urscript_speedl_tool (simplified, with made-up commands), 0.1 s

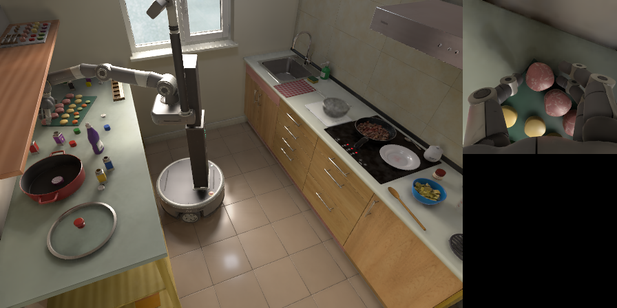R -1263 1088 1502, -28 94 -21, -60 0 80, 67, tips 0 -46 176, 30 44 178, 0 44 178, -30 125 157. Base. Camera 1122, 0 68 73, 100 0 0

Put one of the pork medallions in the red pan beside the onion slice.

speedl(in_tool([0.000, 0.000, 0.000, 0.00, 0.00, 0.00]), a=5)
rq_move(163)
set_thumb([0.000, 0.000, 0.000])
set_index([0.000, 0.000, 0.000])
set_middle([0.000, 0.000, 0.000])
set_ring([0.000, 0.000, 0.000])
set_base([0.000, 0.000, 0.00])
